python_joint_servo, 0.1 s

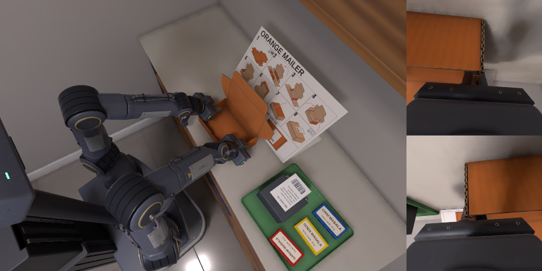R joints -66 35 -55 115 -33 13 54, 521 -116 26, 65 -6 -75, 10 99 0, 9. L joints -60 34 -51 111 -5 8 14, 547 92 36, 68 -7 -73, 11 99 1, 8. Torso joints 374. Base. Camera 232 -288 865, 21 35 -91, 78 -62 -6
right.servo_j([-1.144, 0.602, -0.952, 2.005, -0.577, 0.220, 0.935])
right.gripper.move(0.009)
left.servo_j([-1.050, 0.593, -0.885, 1.941, -0.081, 0.137, 0.239])
left.gripper.move(0.008)
torso.move(0.374)
base.move(0.000, 0.000, 0.000)

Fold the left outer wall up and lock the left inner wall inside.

right.servo_j([-1.155, 0.628, -0.975, 2.018, -0.582, 0.179, 0.952])
right.gripper.move(0.008)
left.servo_j([-1.020, 0.590, -0.858, 1.938, -0.077, 0.137, 0.232])
left.gripper.move(0.009)
